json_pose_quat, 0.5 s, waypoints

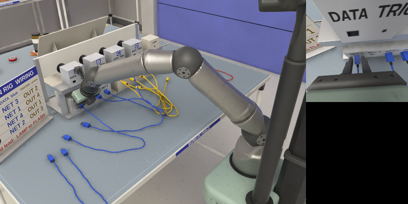R 690 311 64, 61 1 -79, 0 -100 0, 25. Base. Camera -270 861 752, 58 -60 -54, -73 -68 -2
{"arm": {"position": [0.690, 0.311, 0.064], "rotation": [0.003, -0.947, -0.002, -0.321], "gripper": 0.025}, "base": [0.000, 0.000, 0.000]}

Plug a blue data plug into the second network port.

{"arm": {"position": [0.621, 0.370, 0.084], "rotation": [0.001, -0.946, -0.003, -0.325]}}
